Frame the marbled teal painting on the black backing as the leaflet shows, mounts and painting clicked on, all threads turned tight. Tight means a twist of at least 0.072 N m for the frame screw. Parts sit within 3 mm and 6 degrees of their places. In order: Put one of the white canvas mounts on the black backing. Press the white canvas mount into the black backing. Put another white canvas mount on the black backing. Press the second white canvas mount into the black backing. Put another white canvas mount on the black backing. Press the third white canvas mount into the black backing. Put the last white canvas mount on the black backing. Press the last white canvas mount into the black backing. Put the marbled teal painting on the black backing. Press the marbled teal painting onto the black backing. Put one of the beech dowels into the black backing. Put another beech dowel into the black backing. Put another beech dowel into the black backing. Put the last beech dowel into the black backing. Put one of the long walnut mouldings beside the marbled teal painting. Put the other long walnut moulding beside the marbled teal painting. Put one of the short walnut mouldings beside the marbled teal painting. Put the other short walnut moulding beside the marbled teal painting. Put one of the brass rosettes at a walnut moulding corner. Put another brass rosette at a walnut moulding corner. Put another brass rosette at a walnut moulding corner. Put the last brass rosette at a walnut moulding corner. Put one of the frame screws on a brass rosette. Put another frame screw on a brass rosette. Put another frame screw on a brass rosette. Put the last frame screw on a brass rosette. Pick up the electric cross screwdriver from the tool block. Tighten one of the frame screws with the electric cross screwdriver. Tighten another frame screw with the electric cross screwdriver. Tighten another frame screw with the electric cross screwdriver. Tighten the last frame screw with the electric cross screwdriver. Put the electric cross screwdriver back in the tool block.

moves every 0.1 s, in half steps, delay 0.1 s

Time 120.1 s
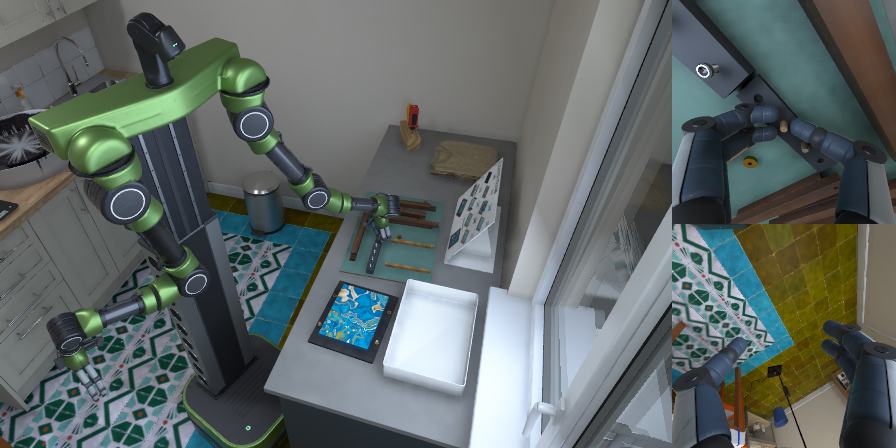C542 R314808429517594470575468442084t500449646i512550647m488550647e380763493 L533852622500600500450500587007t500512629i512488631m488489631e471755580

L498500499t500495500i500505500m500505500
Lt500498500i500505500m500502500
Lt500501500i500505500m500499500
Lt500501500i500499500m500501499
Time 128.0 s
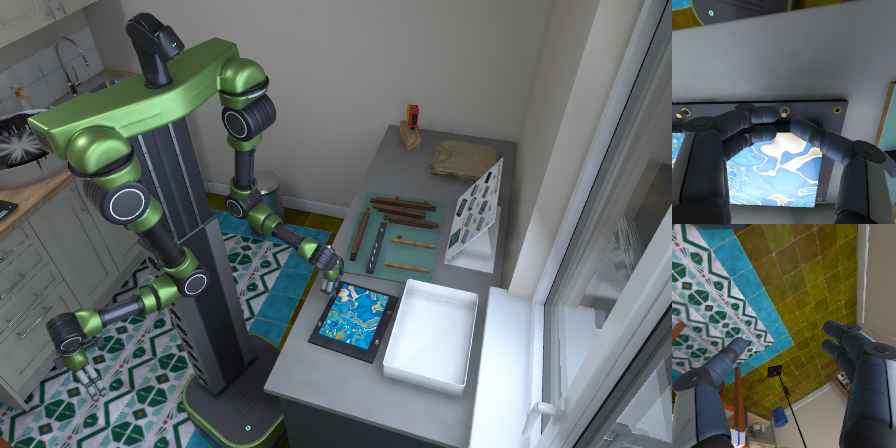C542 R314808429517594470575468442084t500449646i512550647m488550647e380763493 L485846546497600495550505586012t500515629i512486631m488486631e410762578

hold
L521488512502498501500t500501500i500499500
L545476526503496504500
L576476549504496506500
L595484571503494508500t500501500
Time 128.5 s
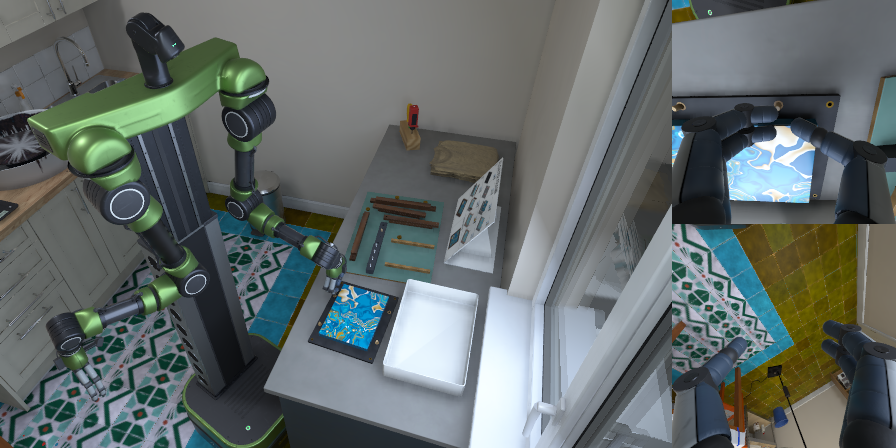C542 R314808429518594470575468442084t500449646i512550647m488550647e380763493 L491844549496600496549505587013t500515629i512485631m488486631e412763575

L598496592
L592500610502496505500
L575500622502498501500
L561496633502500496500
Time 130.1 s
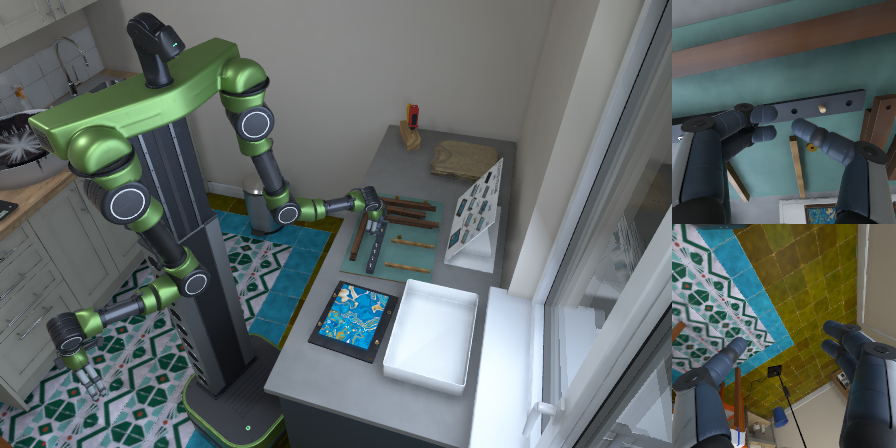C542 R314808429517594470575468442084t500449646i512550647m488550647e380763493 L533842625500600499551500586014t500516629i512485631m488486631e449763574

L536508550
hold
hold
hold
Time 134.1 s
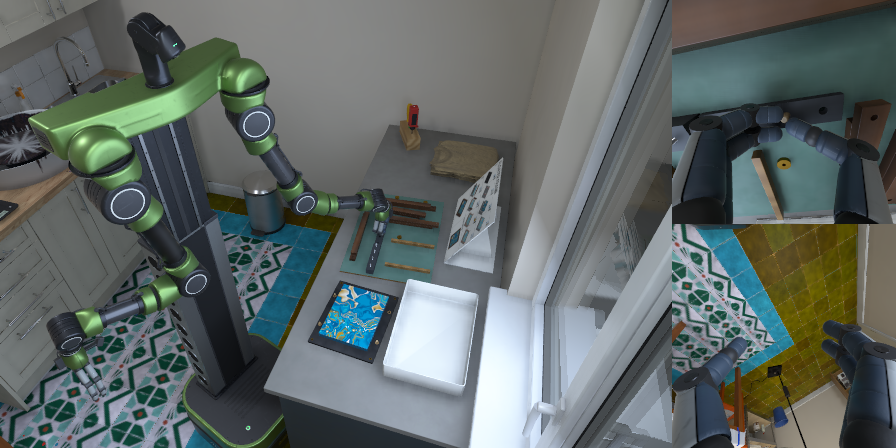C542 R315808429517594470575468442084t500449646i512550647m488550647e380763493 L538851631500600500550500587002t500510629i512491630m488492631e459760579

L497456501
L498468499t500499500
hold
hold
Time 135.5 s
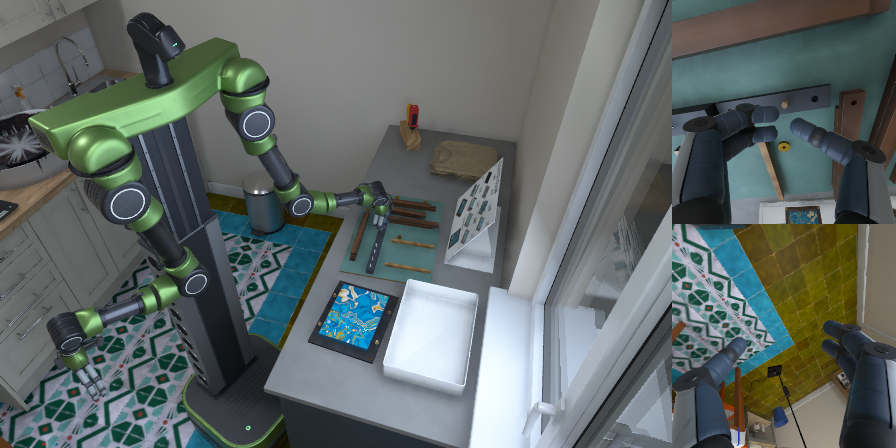C542 R314808429517594470575468442084t500449646i512550647m488550647e380763493 L537844631500600499550500586012t500515629i512486630m488486631e456761578

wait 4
L500496500
hold
hold
hold
L498512499502500501500
L498526499
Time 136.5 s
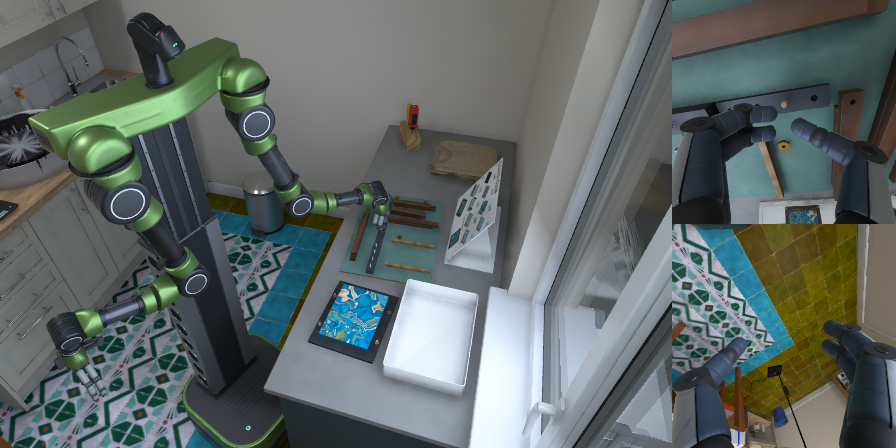C542 R314808429517594470575468442084t500449646i512550647m488550647e380763493 L538843631500600499550500586013t500516629i512485631m488485631e456761578

L496538498
L498540499
L498538499
L498530499
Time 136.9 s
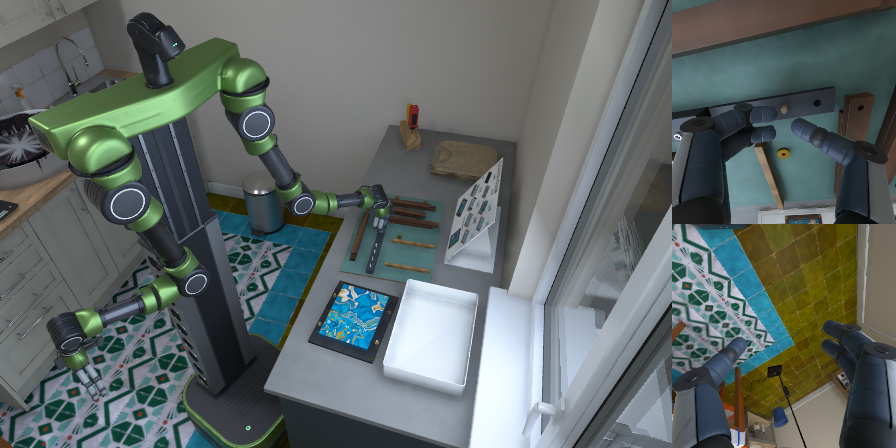C542 R314808429517594470575468442084t500449646i512550647m488550647e380763493 L538849631500600500550500586014t500516629i512485631m488485631e458760579

L496520498
hold
hold
hold
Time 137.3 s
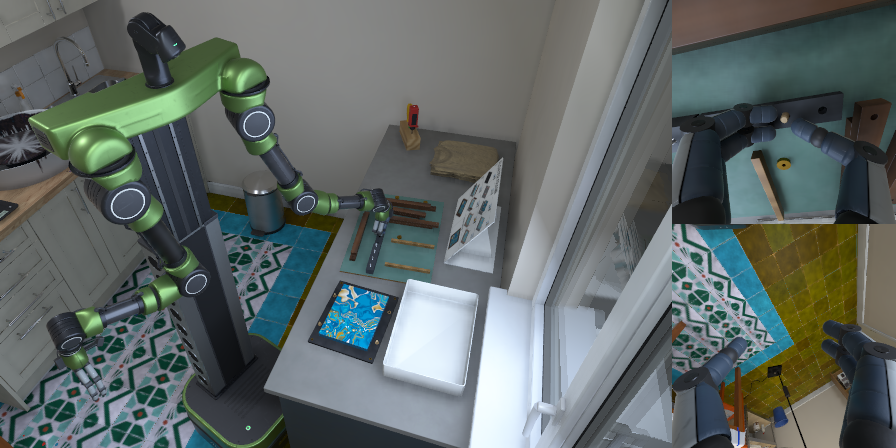C542 R314808429517594470575468442084t500449646i512550647m488550647e380763493 L538852631500600500551500586013t500516629i512485631m488485631e459760580

hold
hold
L499500502t500496500i500504500m500504500
L499498502t500495500i500505500m500505500
L499486502i500505500m500505500
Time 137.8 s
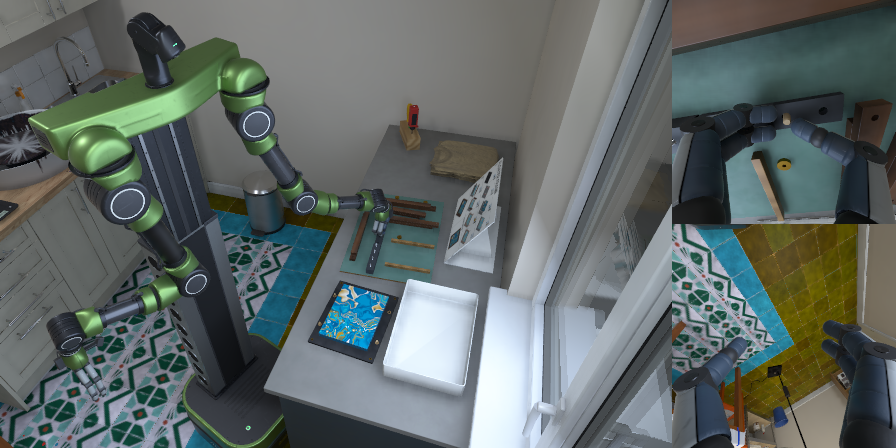C542 R314808429517594470575468442084t500449646i512550647m488550647e380763493 L538852631500600500551500586010t500514629i512486631m488487631e460760580

L500474500t500495500i500505500m500505500
L500458500t500495500i500505500m500505500
L500452500t500495500i500505500m500505500
L498462499t500499500i500501500m500501500
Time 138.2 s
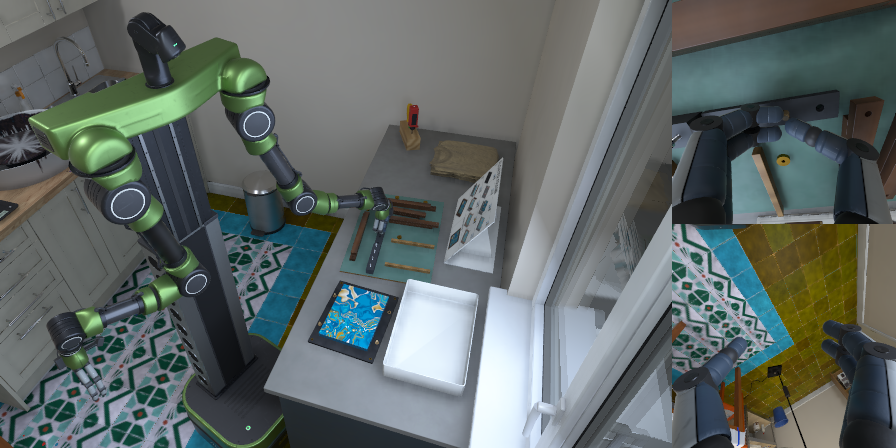C542 R314808429517594470575468442084t500449646i512550647m488550647e380763493 L538849631500600500550500586000t500508629i512492631m488493631e458761579

Lt500499500i500501500m500501500
L498490499
hold
hold
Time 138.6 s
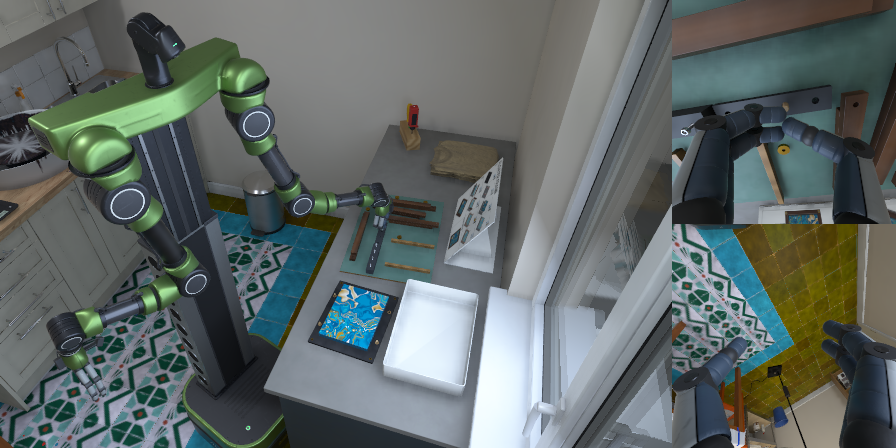C542 R314808429517594470575468442084t500449646i512550647m488550647e380763493 L538845631500600500551500586000t500507629i512494631m488494631e457761578

hold
L499492502t500501500
L499488502t500504500i500496500m500496500
Lt500508500i500492500m500492500
Lt500509500i500492500m500491500
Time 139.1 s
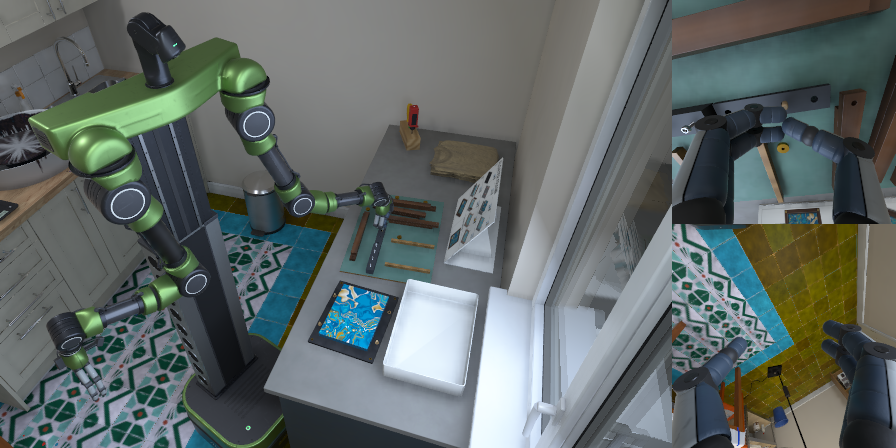C542 R314808429517594470575468442084t500449646i512550647m488550647e380763493 L538844631500600500551500586000t500507629i512493631m488494631e457761578

L498496499i500494500m500494500
hold
hold
hold
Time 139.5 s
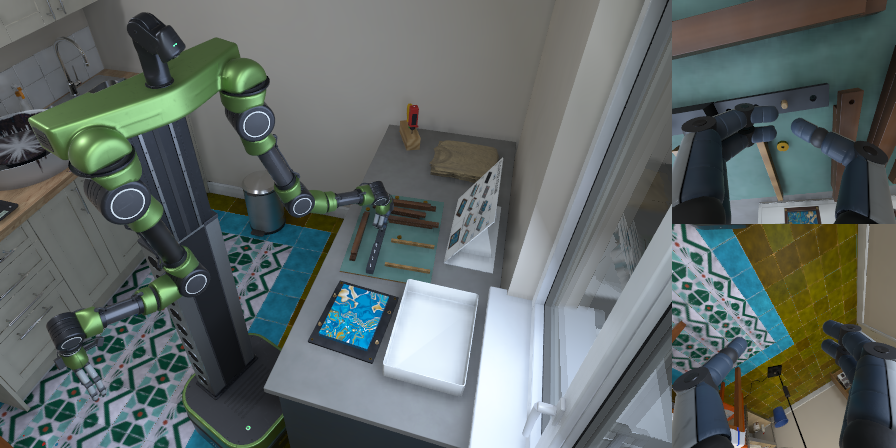C542 R314808429517594470575468442084t500449646i512550647m488550647e380763493 L538844631500600500550500586014t500516629i512485631m488485631e456761578

L498512499
L498526499500498500500
L498536499
L498540499
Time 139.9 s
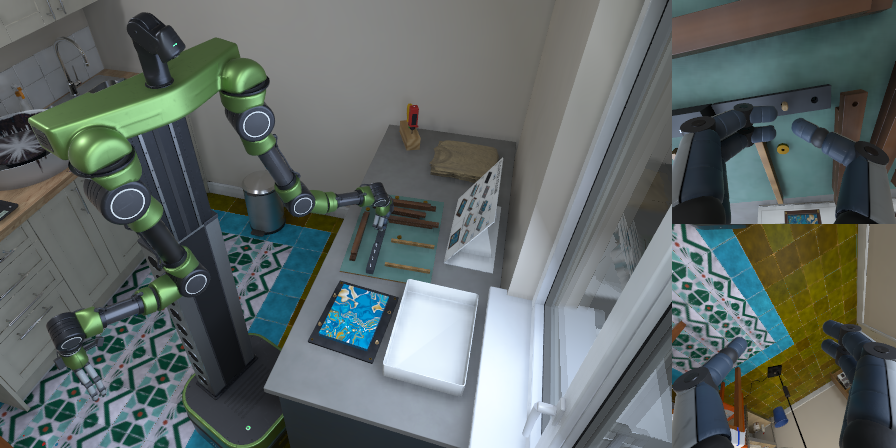C542 R314808429517594470575468442084t500449646i512550647m488550647e380763493 L538846631500600500550500587014t500516629i512485631m488485631e457761578

L498536499
L498530499
L498518499
hold
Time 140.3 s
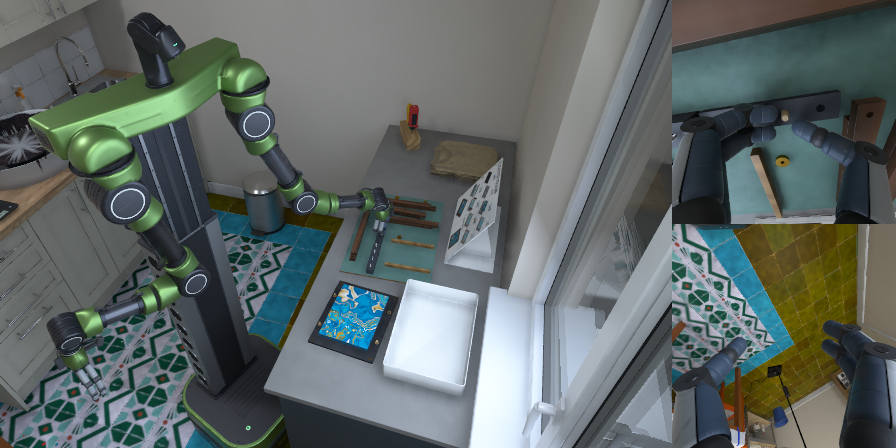C542 R314808429517594470575468442084t500449646i512550647m488550647e380763493 L538852631500600500550500587014t500516629i512485631m488485631e460760580

hold
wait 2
Lt500495500i500505500m500505500
hold
Li500505500m500505500
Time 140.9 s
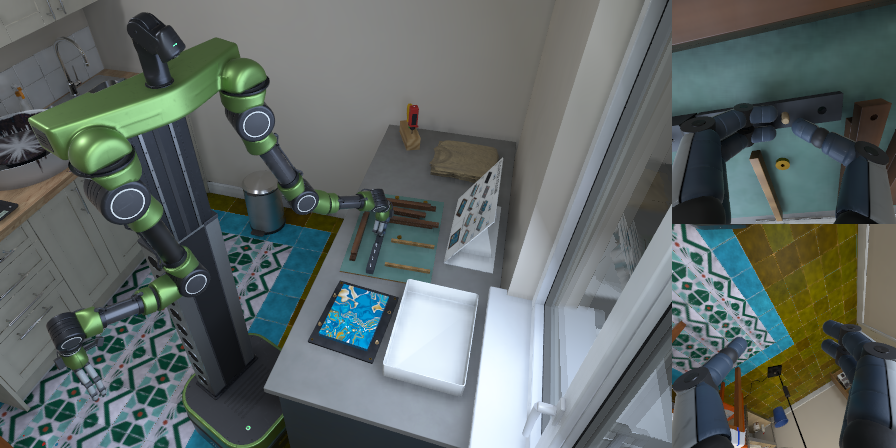C542 R314808429517594470575468442084t500449646i512550647m488550647e380763493 L538852631500600500550500587010t500514629i512487631m488487631e460760580

Lt500496501i500505500m500505500
Lt500496501i500505500m500505500
Lt500498501i500502500m500505500
Lt500500499i500500499m500500499
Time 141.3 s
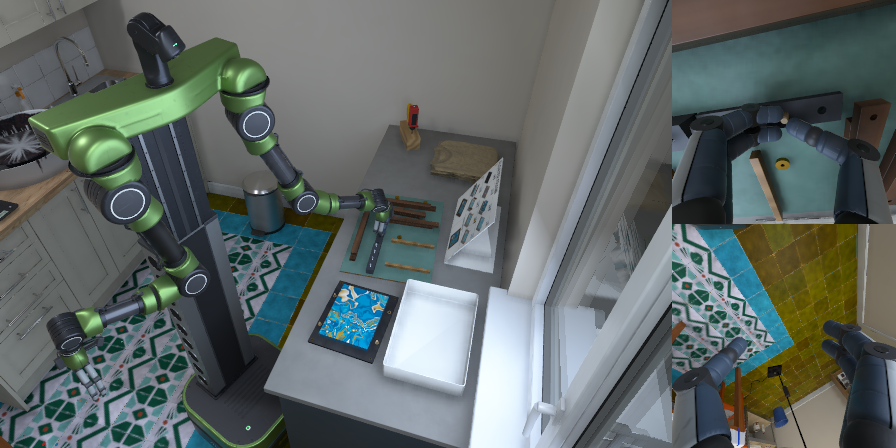C542 R314808429517594470575468442084t500449646i512550647m488550647e380763493 L538852631500600500550500587001t500510630i512491631m488492631e460760580

hold
L498494499
L498480499
L497466501
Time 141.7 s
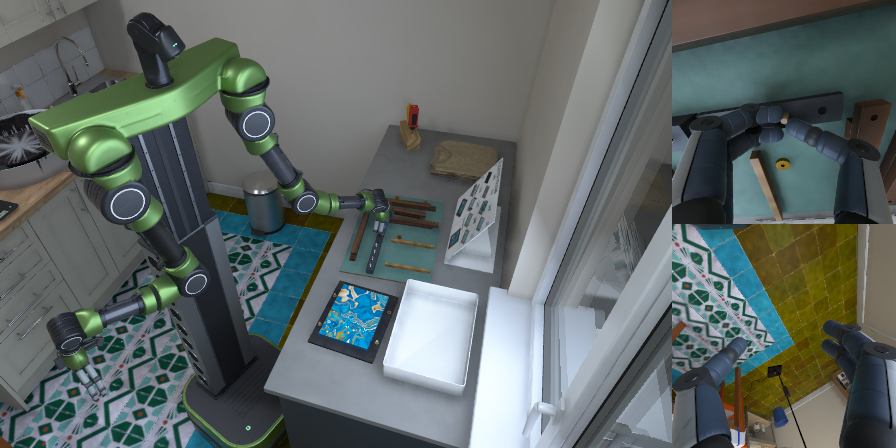C542 R314808429517594470575468442084t500449646i512550647m488550647e380763493 L538852631500600500550500587002t500511629i512491631m488493630e460760580

L497454501
L497456501
hold
L498484499
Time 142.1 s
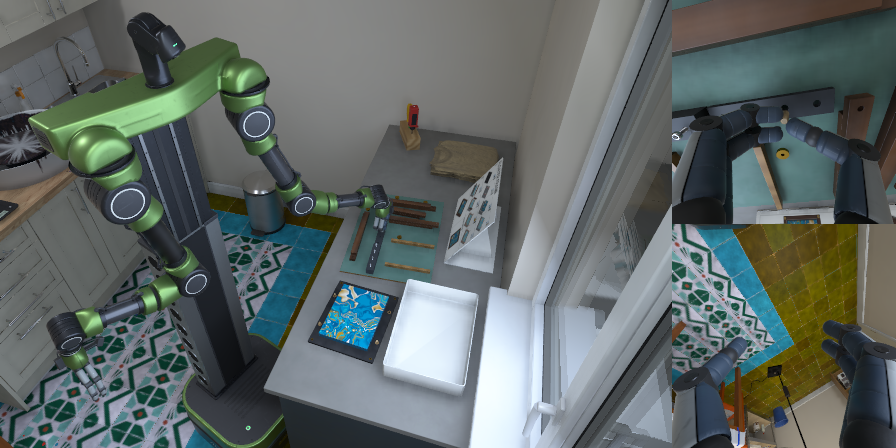C542 R314808429517594470575468442084t500449646i512550647m488550647e380763493 L538846631500600500550500587002t500511629i512491631m488492630e457761578

hold
hold
hold
L499484473
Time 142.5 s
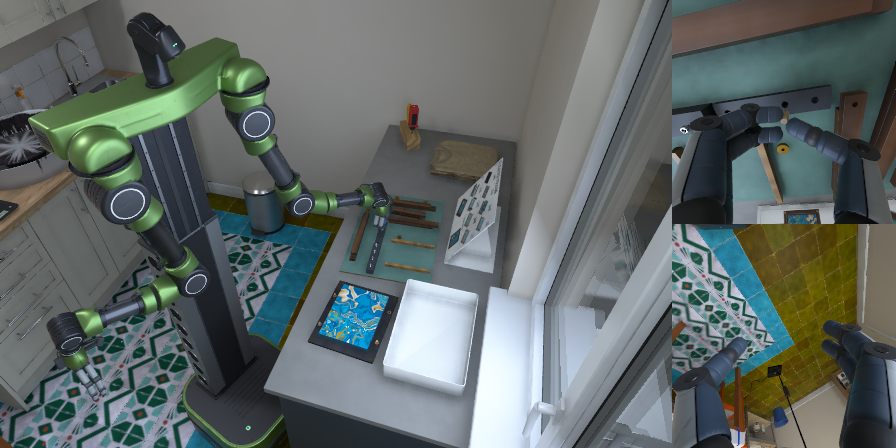C542 R314808429517594470575468442084t500449646i512550647m488550647e380763493 L538845631500600500550500587002t500511629i512491631m488492630e457761578

L498472444497498501500
L499470404496496503500
L498476377496494503500
L498486360
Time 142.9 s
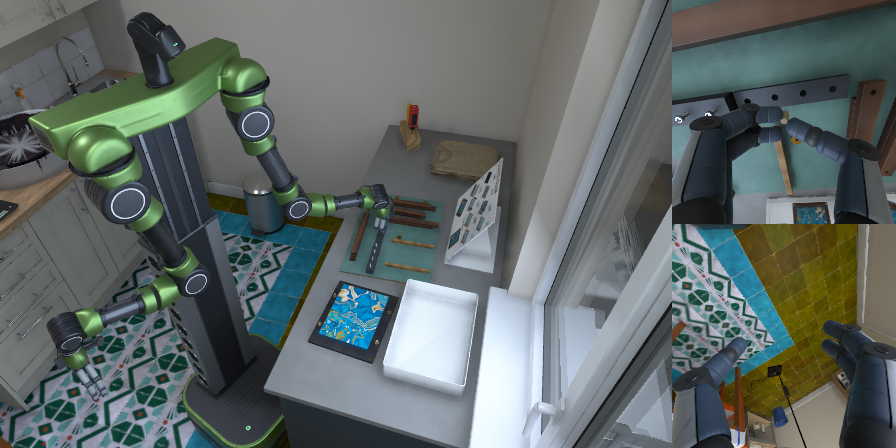C542 R314808429517594470575468442084t500449646i512550647m488550647e380763493 L538842622499600499549501587002t500511629i512491631m488492630e454762575

L496492350496496503500
L496496348496496503500
L495498347496496503500
L494498349496496503500
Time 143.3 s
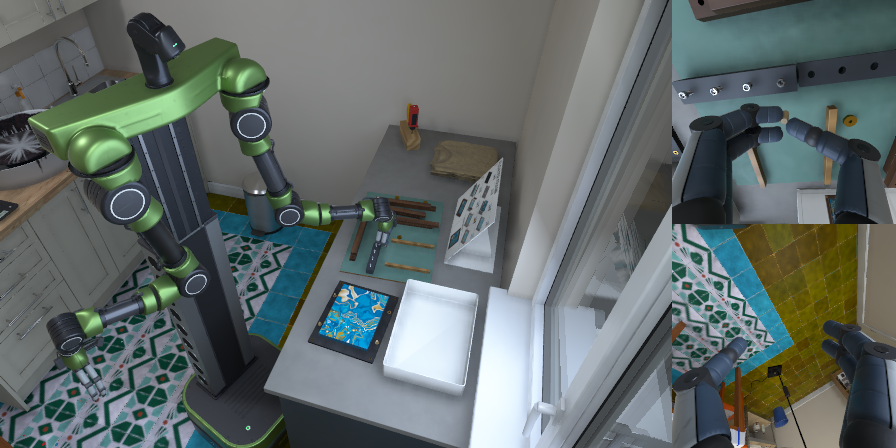C542 R314808429517594470575468442084t500449646i512550647m488550647e380763493 L537840596498600498546503589002t500511629i512491631m488492630e448764568

L494496349496494503500
L494496349496494503500
L495496347496494505500
L496496348
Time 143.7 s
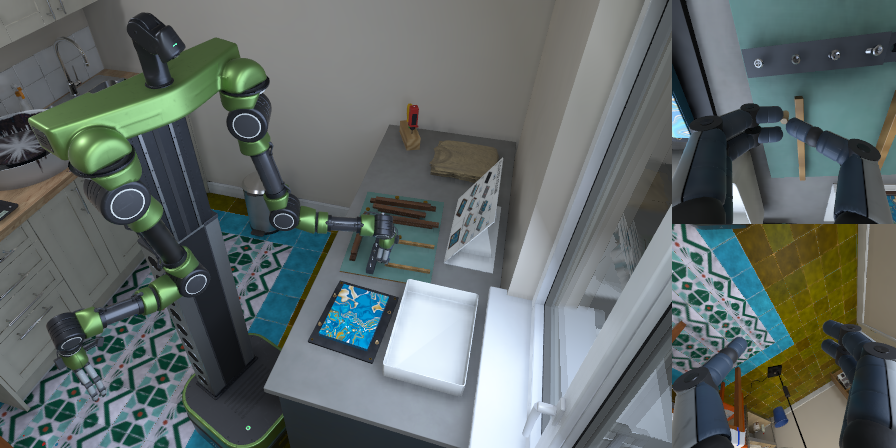C542 R314808429517594470575468442084t500449646i512550647m488550647e380763493 L537840572496600497544504590002t500511629i512491631m488492630e447764564

L499494347496496503500
L499496347496496503500
L501498348495496502500
L500504350494496504500
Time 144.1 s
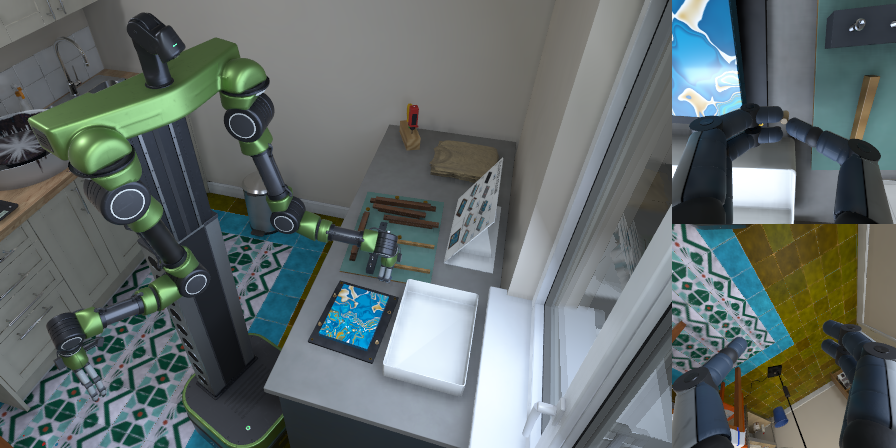C542 R314808429517594471575468442084t500449646i512550647m488550647e380763493 L537840548495600496542506591002t500511629i512491631m488492630e451763559

L502510355494496504500
L504522378496496505500
L504532407496496503500
L502528444
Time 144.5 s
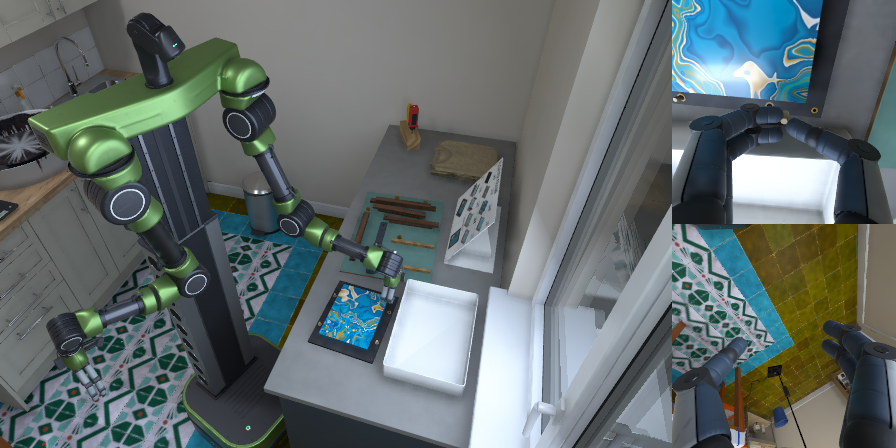C542 R314808429517594471575468442084t500449646i512550647m488550647e380763493 L537843528493600494539508592002t500511629i512491631m488492630e459760551

hold
hold
L499500497
hold
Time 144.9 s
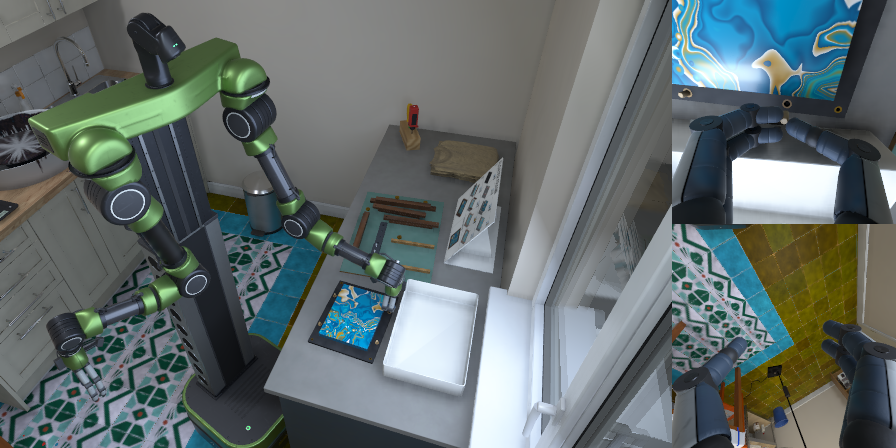C542 R314808429517594470575468442084t500449646i512550647m488550647e380763493 L537845524493600493539509592002t500511629i512491631m488492630e462759549

hold
L500512500
L500526500
L499536502
